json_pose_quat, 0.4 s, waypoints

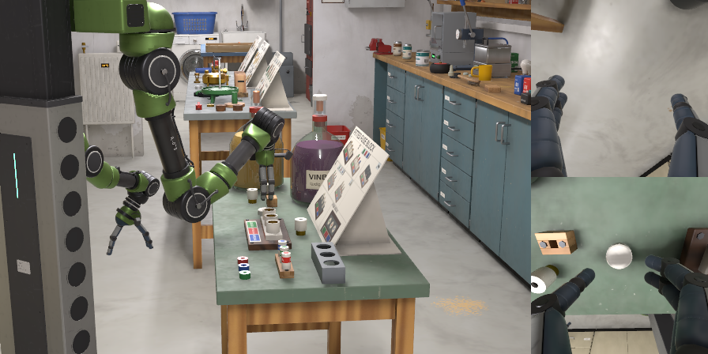R 510 -299 811, 0 0 -100, -77 -64 0, 62, tips 0 -40 146, 12 39 147, -12 39 146. L 531 275 527, 0 0 -100, -88 48 0, 126, tips 0 75 145, 12 -74 147, -12 -74 147. Base. Camera -1448 -1492 1415, 83 50 -24, 52 -86 -1
{"right": {"position": [0.510, -0.299, 0.811], "rotation": [0.001, -0.905, 0.425, -0.001], "gripper": 0.062, "thumb": [0.000, -0.040, 0.146], "index": [0.012, 0.039, 0.147], "middle": [-0.012, 0.039, 0.146]}, "left": {"position": [0.531, 0.275, 0.527], "rotation": [0.000, -0.509, 0.861, 0.001], "gripper": 0.126, "thumb": [0.000, 0.075, 0.145], "index": [0.012, -0.074, 0.147], "middle": [-0.012, -0.074, 0.147]}, "base": [0.000, 0.000, 0.000]}

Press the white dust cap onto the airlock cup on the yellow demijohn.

{"right": {"position": [0.511, -0.299, 0.757], "gripper": 0.058, "thumb": [0.000, -0.038, 0.146], "index": [0.012, 0.038, 0.147], "middle": [-0.012, 0.037, 0.146]}}
